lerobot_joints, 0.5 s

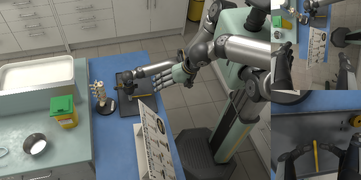R joints 20 2 -11 73 -8 -94 105, 571 -201 23, -1 -12 -99, 5 -99 12, 16, tips 0 -18 129, 23 100 131, 0 16 131, -23 103 129. L joints 1 143 33 138 -33 38 -172, 393 147 541, 25 -26 -93, -97 -4 -25, 126, tips 0 76 145, 23 -74 147, 0 -74 147, -23 -74 147. Torso joints 934. Base. Camera 572 718 1274, -3 -61 -79, -99 10 -4
{"right_j1.pos": 20.3, "right_j2.pos": 2.5, "right_j3.pos": -11.5, "right_j4.pos": 72.7, "right_j5.pos": -8.2, "right_j6.pos": -94.0, "right_j7.pos": 105.3, "right_grip.pos": 13, "right_thumb_x.pos": 0.0, "right_thumb_y.pos": -17.6, "right_thumb_z.pos": 129.0, "right_index_x.pos": 23.0, "right_index_y.pos": 100.2, "right_index_z.pos": 131.4, "right_middle_x.pos": 0.0, "right_middle_y.pos": 16.3, "right_middle_z.pos": 131.1, "right_ring_x.pos": -23.0, "right_ring_y.pos": 102.6, "right_ring_z.pos": 129.1, "left_j1.pos": 1.2, "left_j2.pos": 142.8, "left_j3.pos": 33.5, "left_j4.pos": 137.5, "left_j5.pos": -33.1, "left_j6.pos": 37.7, "left_j7.pos": -172.2, "left_grip.pos": 100, "left_thumb_x.pos": 0.0, "left_thumb_y.pos": 75.8, "left_thumb_z.pos": 144.9, "left_index_x.pos": 23.0, "left_index_y.pos": -74.1, "left_index_z.pos": 146.5, "left_middle_x.pos": 0.0, "left_middle_y.pos": -74.1, "left_middle_z.pos": 146.5, "left_ring_x.pos": -23.0, "left_ring_y.pos": -74.1, "left_ring_z.pos": 146.5, "t1.pos": 933.9, "forward.pos": 0.0, "left.pos": 0.0, "turn_left.pos": 0.0}

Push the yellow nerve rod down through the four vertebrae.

{"right_j1.pos": 20.4, "right_j2.pos": 2.6, "right_j3.pos": -11.8, "right_j4.pos": 70.2, "right_j5.pos": -7.8, "right_j6.pos": -91.4, "right_j7.pos": 105.2, "right_grip.pos": 13, "right_thumb_x.pos": 0.0, "right_thumb_y.pos": -17.4, "right_thumb_z.pos": 129.1, "right_index_x.pos": 23.0, "right_index_y.pos": 104.0, "right_index_z.pos": 127.5, "right_middle_x.pos": 0.0, "right_middle_y.pos": 16.4, "right_middle_z.pos": 131.0, "right_ring_x.pos": -23.0, "right_ring_y.pos": 102.7, "right_ring_z.pos": 129.0, "left_j1.pos": 1.2, "left_j2.pos": 142.8, "left_j3.pos": 33.5, "left_j4.pos": 137.6, "left_j5.pos": -33.1, "left_j6.pos": 37.7, "left_j7.pos": -172.2, "left_grip.pos": 100, "left_thumb_x.pos": 0.0, "left_thumb_y.pos": 75.8, "left_thumb_z.pos": 144.9, "left_index_x.pos": 23.0, "left_index_y.pos": -74.1, "left_index_z.pos": 146.5, "left_middle_x.pos": 0.0, "left_middle_y.pos": -74.1, "left_middle_z.pos": 146.5, "left_ring_x.pos": -23.0, "left_ring_y.pos": -74.1, "left_ring_z.pos": 146.5, "t1.pos": 933.9, "forward.pos": 0.1, "left.pos": 0.1, "turn_left.pos": 0.0}
